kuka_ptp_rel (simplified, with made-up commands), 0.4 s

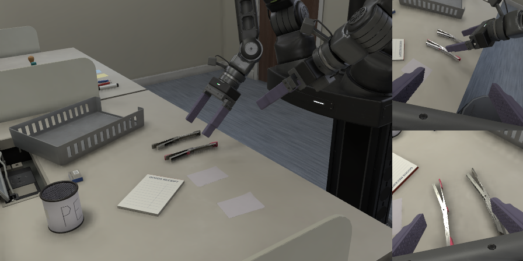R joints -22 34 -1 136 56 -42 142, 509 -91 70, 66 -9 -74, -13 -99 1, 110. L joints 11 7 -9 121 37 59 63, 438 162 216, 16 -75 -65, -96 -26 7, 110. Torso joints 515. Camera 1040 805 517, -46 -79 -41, -85 52 -5

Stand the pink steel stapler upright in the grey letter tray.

R: PTP_REL {A1 -4.40, A2 3.68, A3 0.26, A4 -0.52, A5 -0.29, A6 -5.15, A7 5.58}
L: PTP_REL {A1 0.05, A2 0.16, A3 -0.02, A4 0.03, A5 0.08, A6 -0.10, A7 -0.19}
SET_torso({t1 1.1})
